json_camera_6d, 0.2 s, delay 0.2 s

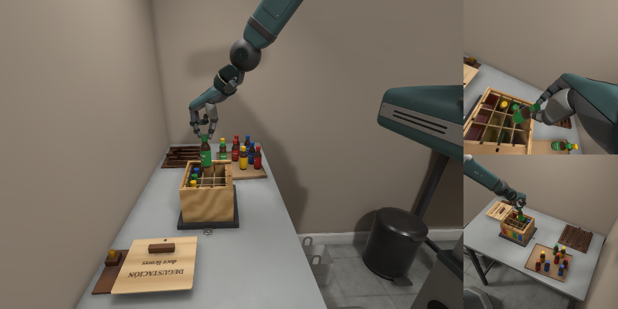R -78 -59 634, 1 91 42, -94 -13 30, 5, tips 15 33 125, 15 62 125, 7 44 68. Base. Camera 1254, -1 -91 -42
{"arm": {"position": [-0.078, -0.059, 0.634], "rotation": [-0.329, 0.398, -0.856, -0.944, -0.132, 0.301], "gripper": 0.005, "thumb": [0.015, 0.033, 0.125], "index": [0.015, 0.062, 0.125], "middle": [0.007, 0.044, 0.068]}, "base": [0.000, 0.000, 0.000]}

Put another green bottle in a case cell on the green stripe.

{"arm": {"position": [-0.078, -0.048, 0.639], "rotation": [-0.329, 0.399, -0.856, -0.944, -0.133, 0.301], "gripper": 0.000, "thumb": [0.015, 0.037, 0.123], "index": [0.016, 0.058, 0.124], "middle": [0.007, 0.044, 0.068]}, "base": [0.000, 0.000, 0.000]}
